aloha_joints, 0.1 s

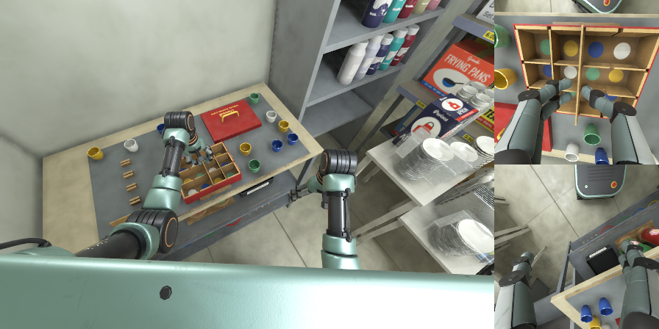R joints -1 -5 112 -6 -111 -92, 401 -216 1009, 0 0 -100, 0 100 0, 126, tips 0 -75 146, 12 74 147, -12 74 147. L joints 23 -2 77 4 -97 -59, 552 201 987, 5 -10 -99, -49 86 -11, 13, tips 0 16 145, 12 -15 146, -12 -14 146. Torso joints 930. Base. Camera 122 3 1676, 52 2 -85, 4 -100 0
[0.401, -0.032, 1.344, 0.071, -1.693, -1.030, 0.11, 0.000, 0.016, 0.145, 0.012, -0.015, 0.146, -0.012, -0.014, 0.146, -0.019, -0.093, 1.955, -0.099, -1.934, -1.608, 1.00, 0.000, -0.075, 0.146, 0.012, 0.074, 0.147, -0.012, 0.074, 0.147, 0.930, 0.000, 0.000, 0.000]

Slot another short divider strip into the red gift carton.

[0.454, -0.088, 1.286, -0.040, -1.719, -1.021, 0.11, 0.000, 0.015, 0.146, 0.012, -0.015, 0.146, -0.012, -0.014, 0.146, -0.018, -0.092, 1.954, -0.097, -1.934, -1.607, 1.00, 0.000, -0.075, 0.146, 0.012, 0.074, 0.147, -0.012, 0.074, 0.147, 0.930, 0.000, 0.000, 0.000]
